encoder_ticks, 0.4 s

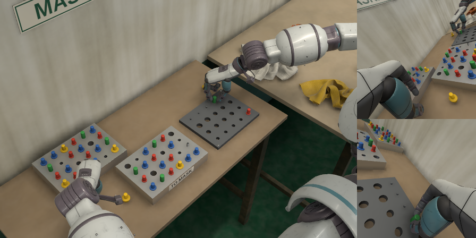R joints 137 43 -107 104 78 -41 28, 799 -51 858, 4 5 -100, 75 66 6, 2, tips 21 41 153, 25 72 155, 9 54 91. L joints 76 101 -43 104 125 -41 -37, 649 567 943, 20 -12 -97, -84 49 -23, 11, tips 21 -36 153, 23 -80 155, 9 -54 93. Torso joints 285. Base. Camera -91 840 2031, 54 -43 -72, -61 -79 1
3603,2535,836,3234,2934,1577,2364,2,21,41,153,25,72,155,9,54,91,2918,3194,1557,3237,3466,1579,1633,11,21,-36,153,23,-80,155,9,-54,93,285,0,0,2048

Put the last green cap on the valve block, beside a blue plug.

3608,2536,840,3235,2942,1570,2360,0,22,46,152,25,66,154,9,54,85,2918,3194,1557,3237,3467,1579,1633,11,21,-36,153,23,-80,154,8,-54,93,285,0,0,2048
